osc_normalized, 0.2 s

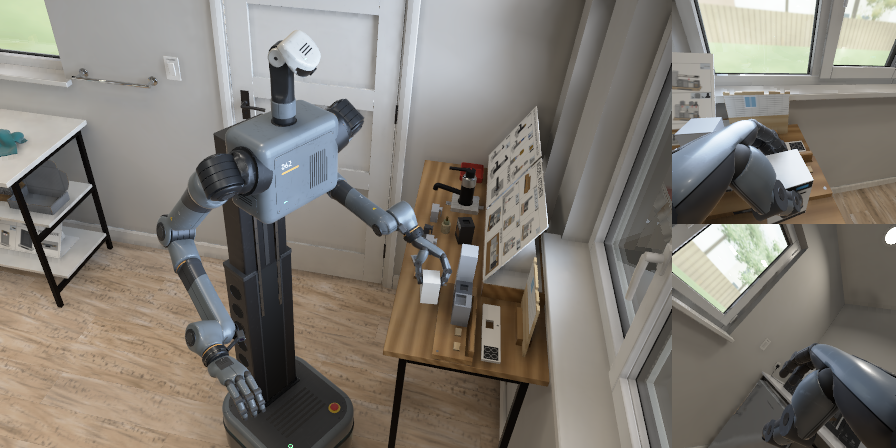R 401 -441 1074, 70 -13 -70, 69 -13 71, 63, tips 17 7 124, 27 86 125, 6 86 125, -16 86 121. L 419 244 1037, 39 -47 -79, -79 -62 -2, 47, tips 17 -14 123, 26 -77 125, 6 -77 125, -15 -77 121. Base. Camera 1100 -911 2240, -54 58 -61, 72 69 2

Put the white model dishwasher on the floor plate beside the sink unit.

[0.000, 0.000, 0.000, 0.000, 0.000, 0.000, -0.31, 0.000, 0.000, 0.000, 0.000, 0.000, 0.000, 0.000, 0.000, 0.000, 0.000, 0.000, 0.000, 0.240, -0.118, -0.077, 0.000, -0.011, -0.085, 0.34, 0.000, 0.000, 0.000, 0.000, 0.000, 0.000, 0.000, 0.000, 0.000, 0.000, 0.000, 0.000, 0.000, 0.000, 0.000]
